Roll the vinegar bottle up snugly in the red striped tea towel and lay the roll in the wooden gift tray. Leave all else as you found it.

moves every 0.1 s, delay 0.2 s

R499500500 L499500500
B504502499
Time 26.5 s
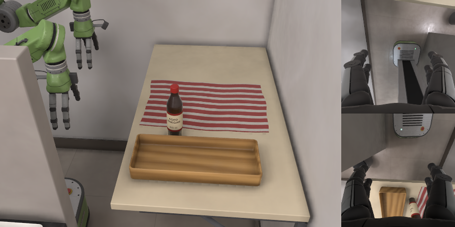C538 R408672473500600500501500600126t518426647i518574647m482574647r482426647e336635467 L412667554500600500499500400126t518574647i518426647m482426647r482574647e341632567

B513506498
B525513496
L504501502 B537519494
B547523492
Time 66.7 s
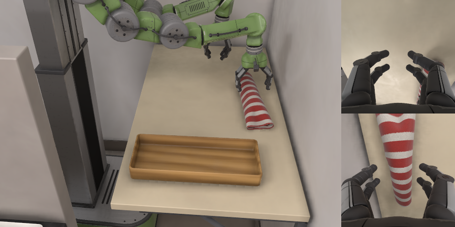C538 R571699545510599499401510505092t519446646i518554646m482554647r482446647e490630524 L540691600491600501599509490040t518528646i518472647m482472647r482528646e470645602

R498522500
R500518499t500501500i500498500m500497500r500503500
R501512499t500507500i500492500m500491500r500509500
R500507499t500511500i500488500m500489500r500512500
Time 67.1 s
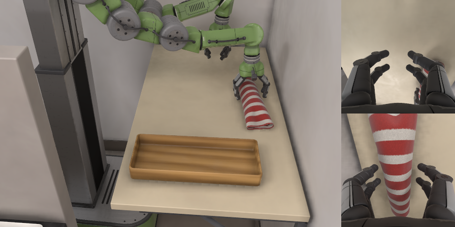C538 R570708545510600499401510502087t519448646i518551647m482552647r482448647e491631524 L539691600491600501599509490040t518528646i518472647m482472647r482528646e470645602

R498503499t500510500i500488500m500488500r500512500
R498500499t500507500i500488500m500488500r500512500
Rt500505500i500488500m500488500r500512500
Rt500507500i500490500m500490500r500506500
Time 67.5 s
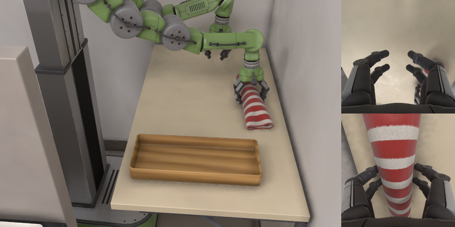C538 R570711545510600499401510503066t519458647i518540647m482540647r482460647e492630524 L540691600491600501599509490040t518528646i518472647m482472647r482528646e470645602

Rt500511500i500495500m500495500r500505500
Rt500511500i500494500m500499500r500501500
Rt500508498i500486497m500486497r500513497
Rt500520495i500467490m500467490r500531491
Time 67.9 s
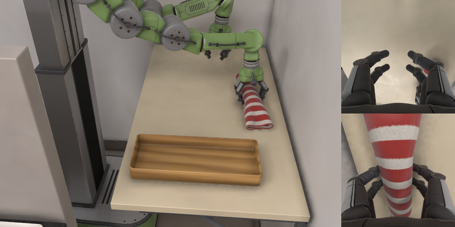C538 R570711545510600499401510503057t519461647i518534647m482536647r482464647e492631524 L539691600491600501599509490040t518528646i518472647m482472647r482528646e470645602

Rt500532489i500453479m500453480r500545481
Rt500533489i500452479m500452479r500546480
R499494500i500453479
R498490500501499499500
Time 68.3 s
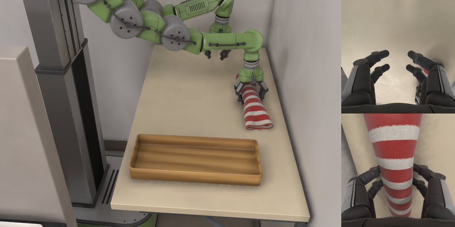C538 R570712545510600499401510503054t519464646i518534647m482535647r482466647e492631524 L540691600491600501599509490040t518528646i518472647m482472647r482528646e470645602

R496483499501497500500
R492477498500496500500
R490469494500493500500
R486469488500490501500
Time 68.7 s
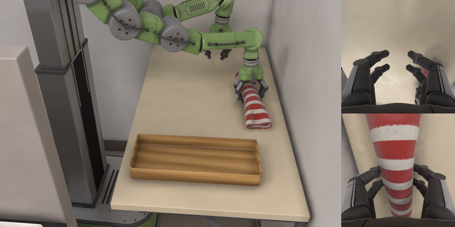C538 R570709545510600500400510501054t519464646i518534646m482535647r482466646e490632524 L540691600491600501599510490040t518528646i518472647m482472647r482528646e470645602

R484470480500487501500
R480475473500485501500
R478479466500483501500
R477481463499482502500
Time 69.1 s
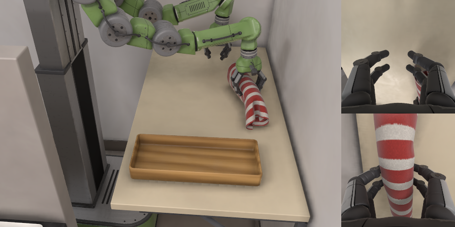C538 R564696539510600500402510484054t519464646i518534646m482535647r482466646e481635519 L539691600491600501599509490040t518528646i518472647m482472647r482528646e470645602

R477481462499481502500
R477481462499481502500
R477483463499481502500
R477485463499481502500
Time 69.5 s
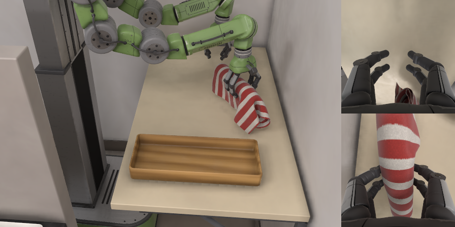C538 R554689524508600502409508459054t519464646i518534646m482535647r482466646e472637511 L540691600491600501599510490040t518528646i518472647m482472647r482528646e470645602

R477490464499481502500
R477494465499481502500r500545480
R477497466499481502500
R478499466499481502500e485491490 Le501501500
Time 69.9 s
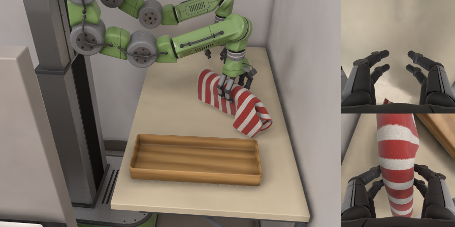C538 R546684511507600502421506439054t519464646i518534646m482535647r482466646e466637507 L539691600491600501599509490040t518528646i518472647m482472647r482528646e470645602

R478501466499481502500
R478501467499481502500
R477502467499481502500
R478500467499481502500
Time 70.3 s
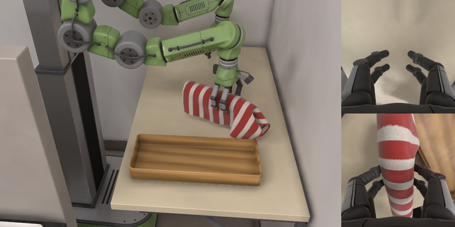C538 R537684497505600502441504419053t519464646i518533646m482535647r482467646e458635503 L540691600491600501599509490040t518528646i518472647m482472647r482528646e470645602

R477502468499481502500
R476504469498481502500
R476506472498482502500
R478507475499485501500
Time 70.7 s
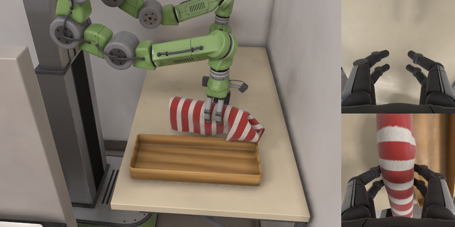C538 R526686481502600502469502405053t519464646i518533646m482535647r482467646e450634500 L539691599491600501599509490040t518528646i518472647m482472647r482528646e470645602

R483507482499489501500
R488505488499492501500
R493501495
R497499498500498501500
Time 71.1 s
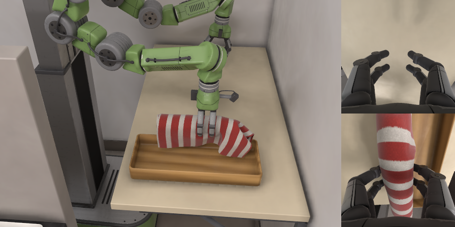C538 R518690472501600501487501401053t519464646i518533646m482535647r482467646e446634499 L539691599491600501599509490040t518528646i518472647m482472647r482528646e470645602

hold
hold
hold
hold
